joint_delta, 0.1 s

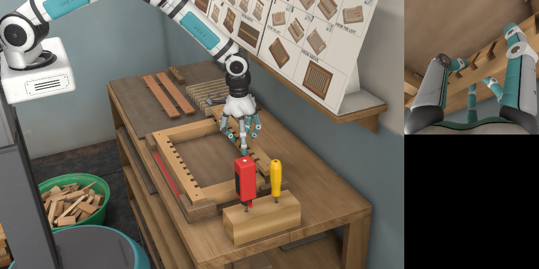R joints 27 60 78 1 42 -27, 623 -284 81, 1 0 -100, 100 0 1, 38, tips 0 -27 146, 89 -30 145, 14 23 145, -15 23 145, -89 -30 145. Torso joints 752. Base. Camera 96 -1531 882, 26 82 -50, 94 -35 -8

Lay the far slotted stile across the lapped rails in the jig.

R498500500496501505485t500528483i500501500m498476489r502476489l500501500 B500500500
